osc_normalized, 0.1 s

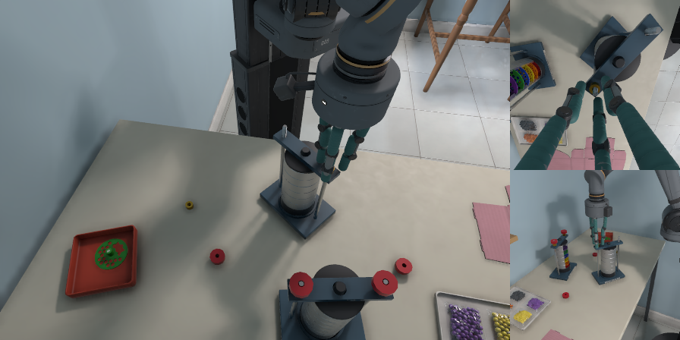R 454 -260 215, 0 0 -100, -100 -3 0, 31. Base. Camera 668 -539 657, -50 30 -81, 54 84 -2

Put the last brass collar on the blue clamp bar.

[-0.005, -0.004, 0.068, 0.000, -0.001, -0.021, 0.52, 0.000, 0.000, 0.000]
